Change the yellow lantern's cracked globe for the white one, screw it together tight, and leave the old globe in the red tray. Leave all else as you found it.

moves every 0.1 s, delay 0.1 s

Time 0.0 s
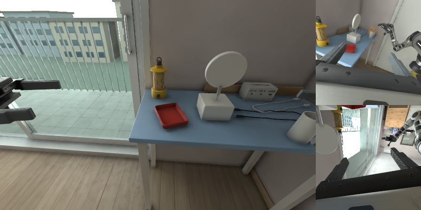C534 R575536306409507542462530412110e606584236 L443529311597507523523499403110e398584258 E505534

hold
R500498500 L500498500
R500494500e500494500 L500494500e500494500
R500488500e499487500 L500488500e501487499
R500482500e499482499 L500483500e501482499
R500478500e501479500 L500478500e499479501
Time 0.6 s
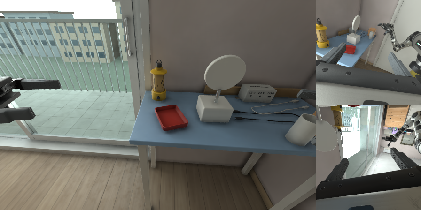C534 R575541299410507542461530413110e606590230 L443534305597507522522499402110e398590252 E505534

R500474500e503477502 L500474500e497476503
R500476500e502478502 L500476500e498477502
R500480500e500480500 L500480500e500480500
R500481500e500480500 L500481500e501481500
R500480500e500480500 L500480500e500480500
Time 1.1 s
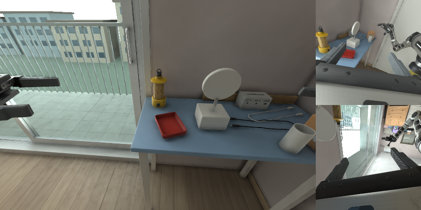C534 R570536302409507541462530412110e602585233 L438529307597507523523499403110e392585254 E505534

R500479500e500480500 L500479500e500480500
R500481500e499481499 L500481500e501481499
R500480500e500480500 L500480500e500480500
R500480500e500480500 L500480500e500480500
R500481500e500480500 L500481500e500480499
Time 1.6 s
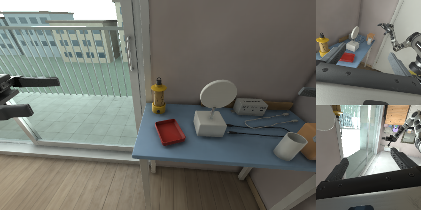C534 R575537302410507542462530412110e607587234 L443530308597507522522499403110e397587256 E505534

R500481500e499481500 L500481500e500481499
R500480500e500480500 L500480500e500480500
R500480500e500480500 L500480500e500480500
R500482500e499481499 L500481500e501481499
R500486500e497483498 L500485500e503483497
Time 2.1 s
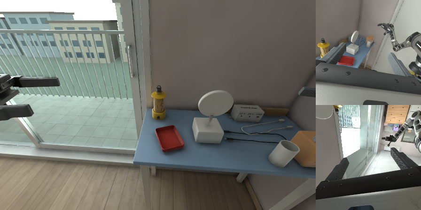C534 R575539302410507542462530412110e607588233 L443532308597507522522499403110e397588255 E505534

R500491500e497488498 L500492500e503489497
hold
L500499500
hold
hold
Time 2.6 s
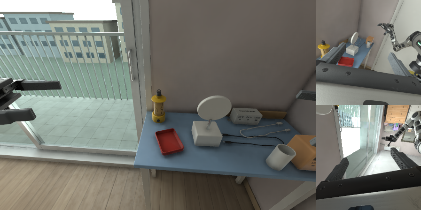C534 R576541301410507543461529413110e606589231 L444534308597507522522499402110e398589254 E505534

hold
R507508503497505500500
R514517507495510500497 L500500500
R517522508493512499500
R519525509492514499500
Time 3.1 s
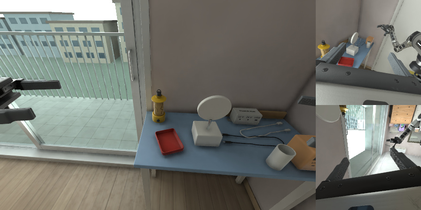C534 R580546303414510551453525416107e605590228 L444534308597507522522499402110e398589254 E505534

R520526510491515499500
R521526509491516499497
R520525509492516499500
R520525509492515499500
R520525508491515499500
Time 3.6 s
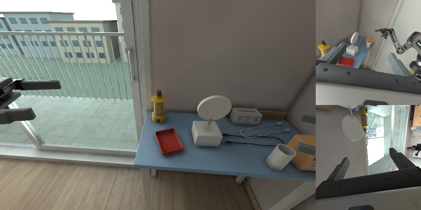C534 R591560308433521571430513430104e602593219 L444534308597507522522499402110e398589254 E505534

R520525508491516500500
R520525508492516499500
R520525508491515499496
R520525507491515499500
R521525507491516499500
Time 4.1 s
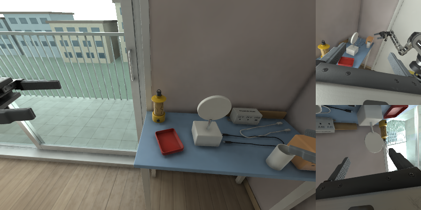C534 R601573312453533582414505449100e600594212 L444534308597507522522499402110e398589254 E505534

R520525507492516500500
R520525506492515499497e495503499
R521525506491515499500
R521525506491515499500
R521526506491516499500
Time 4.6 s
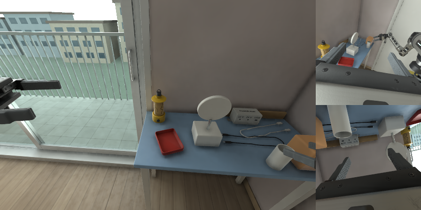C534 R614589316482549585402499479097e598595210 L444534308597507522522499402110e398589254 E505534

R521526506492516499497
R521526505492515499500
R520525505492514500500
R516519504494511500500
R511514502495508499500
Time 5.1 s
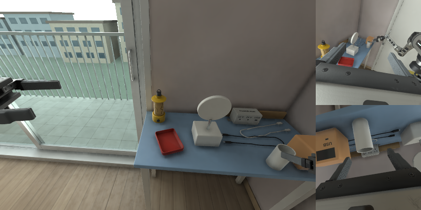C534 R624602318504561579400499505094e597596213 L444534308597507522522499402110e398589254 E505534

R506507501
hold
R500500500500500500500
hold
R500501501500500500494
R500507508
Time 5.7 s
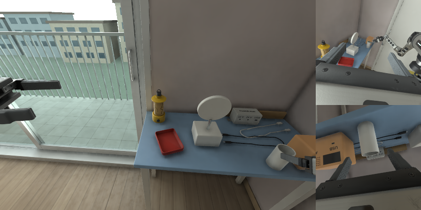C534 R628606319510564576401500513094e597596215 L444534308597507522522499402110e398589254 E505534

R501514516500500500491
R501519521
R501520523500500500494
R501518522
R501516519
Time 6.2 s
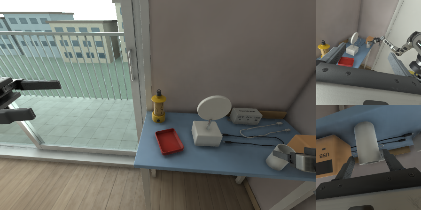C534 R628613328510564576401500513074e596597222 L444534308597507522522499402110e398589254 E505534

R501512513
R501507508
R500503504e496502505
hold
hold
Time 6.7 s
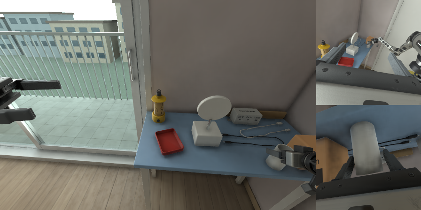C534 R628619334510564576401500513074e595598228 L444534308597507522522499402110e398589254 E505534

hold
R501500500500500500479
hold
R500500500
hold
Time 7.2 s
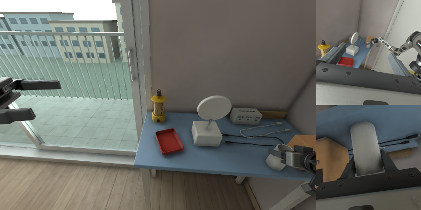C534 R629619334510564576401500513058e595598228 L444534308597507522522499402110e398589254 E505534

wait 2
R495485500500499500500
R488471501500497500500
R471474502500492500500
R454486504499487500500
R447495504499484500500e495503501
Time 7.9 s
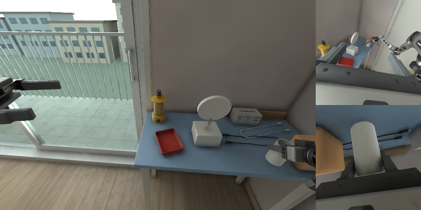C534 R624611335507564576400500509058e597597228 L444534308597507522522499402110e398589254 E505534

R445500504500483500500
R444502504500484500500
R444502503499484500500
R445501503499483500500
R445502503499483500500e492504510
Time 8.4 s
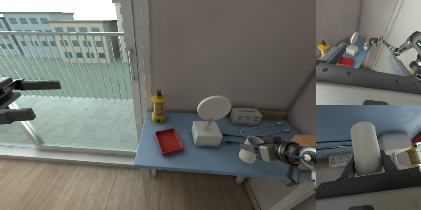C534 R591610337483566573403501476058e594599229 L444534308597507522522499402110e398589254 E505534

R445502502500484501500e489505512
R445501502500484501500e490504514
R446501502499484500500e490502517
R448502502499485500500e489502518
R458502502500488500500e490501515
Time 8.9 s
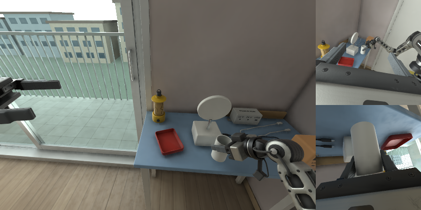C534 R561611339461566564415500447058e589600237 L444534308597507522522499402110e398589254 E505534

R471501501500491500500e493501511
R485500500
hold
R500499500500500500500
hold
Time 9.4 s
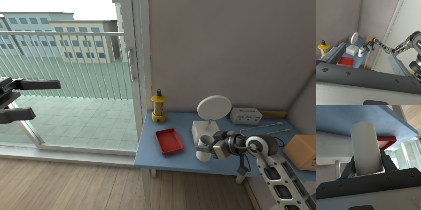C534 R547611339452567557423500436058e585601242 L444534308597507522522499402110e398589254 E505534

R501502500
R501511500
R501520500
R500519500
R500512500
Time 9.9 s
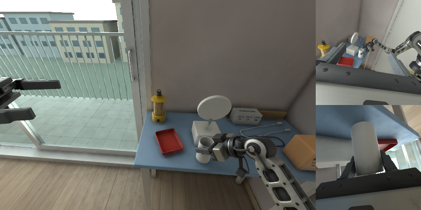C534 R547614339452567557423500436058e585601240 L444534308597507522522499402110e398589254 E505534

R500506499
hold
hold
hold
R500501500499500500519
hold
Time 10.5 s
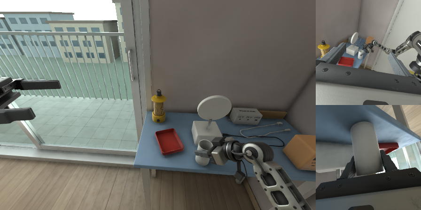C534 R547619339452566558423500436058e585602239 L444534308597507522522499402110e398589254 E505534

hold
hold
R504492496500500500507
R510479488
R511466484500500499504
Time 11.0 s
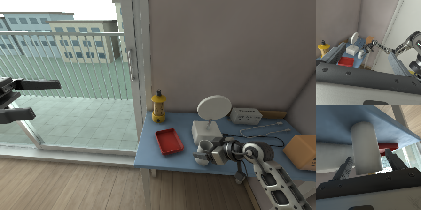C534 R548618338452567557423500436084e585602239 L444534308597507522522499402110e398589254 E505534

R506457484499500499500e511493504
R495453488497500498500e506493516
R483454492496500497500e501491530
R474457493495500496495e495489540
R469459493494499495500e489486546
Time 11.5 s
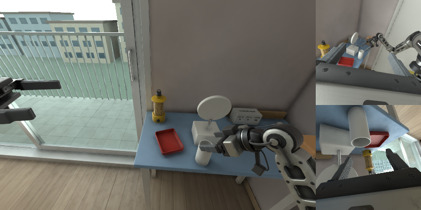C534 R549598331454570555423500437088e590598244 L444534308597507522522499402110e398589254 E505534

R467460492494499495497e491478550
R466462492493500495500e498467551
R468472492493500495500e500465544
R471488493494500495500e497474531
R479499495496500497500e495486517
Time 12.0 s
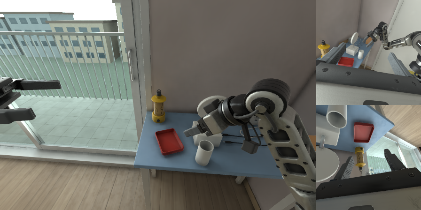C534 R531576327462580547423500436079e587584270 L444534308597507522522499402110e398589254 E505534

R491500498e498495506
R498500499500499500497
R500500500
hold
hold
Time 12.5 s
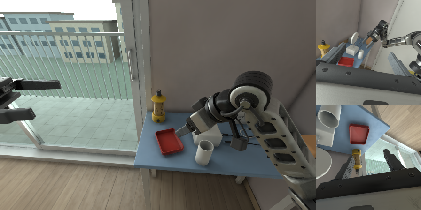C534 R524575325465583543423500436076e586580275 L444534308597507522522499402110e398589254 E505534

hold
B504500503
B515500513
B531501525
B544501535
R499501502 L499501502 B552502541
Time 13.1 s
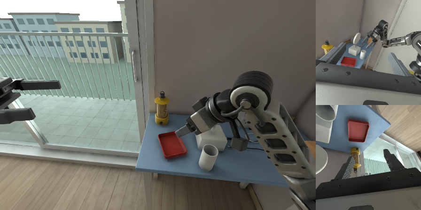C534 R524572329464583542424501434076e587578280 L443532310597507523524500403110e399587256 E505534

B553502543
R499500500 B547502539
B537501531
B523501519
hold
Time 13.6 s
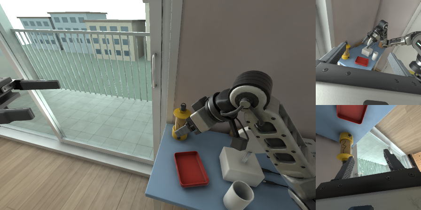C534 R522573329464583542424500435076e585578279 L442533310597507523523499403110e397587256 E505534

R501499498 L501499498
L501499498
hold
hold
hold
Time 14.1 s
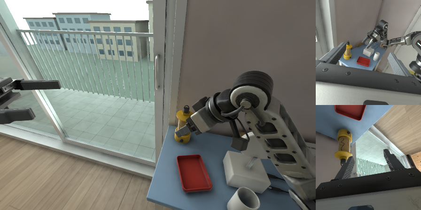C535 R524578323464583542424500435076e587584273 L444538304597507523523499403110e399593250 E505534

hold
E488505
E461515
E428527
E402536
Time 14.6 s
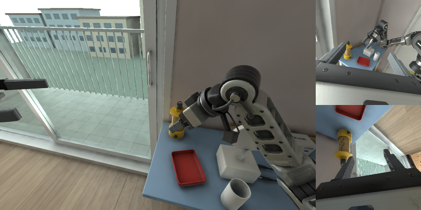C535 R515575331462583541427500431076e580580284 L436534308596507527527499404110e394589253 E500536

E393540
E403537
E431526
hold
hold
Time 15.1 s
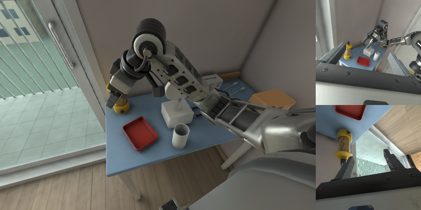C547 R470569323447583517470500405076e549575314 L412529264570507571571499429110e402584195 E473546

hold
hold
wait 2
R499500502500500499500 L501502502
R495500510499500495500e494487509 L504511511499498501500
R491500518497500489497e488473517 L508521522498497501500
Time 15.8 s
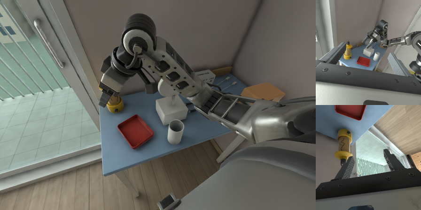C548 R464569321447584514475501403076e544574317 L410529260566507574575499433110e404584190 E470547

R488500526496500485500e483462521 L511528530497496501500
R486499529495499483500e480456520 L513532533496495502500
R486498530495499483500e476455515 L513534534496495503500
R486498531496500483496e473453510 L513534535496495503500
R486498530496500483500e469454504 L513533534496495502500
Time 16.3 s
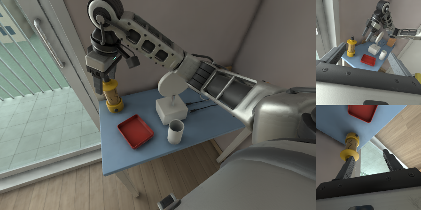C548 R458569333469595508476500403073e534554326 L415542274561513578579498439110e411589192 E470547

R487498528496500484500e465455498 L513533534496495502500
R489498523497500487500e467462493 L512534534496495503500
R492498517498500491500e473472491 L512534534496494503500
R496499509 L513534535496494502500
L513534535496495502500
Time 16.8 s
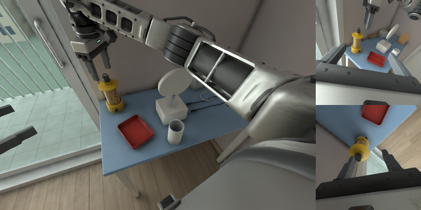C548 R452568349499600500476499403069e517532324 L423563295552522583585498447110e418595197 E470547

L513533535496495502500
L513534535496494502500
L512534535495494502500
L512534535495495503500
L513534535496495503500
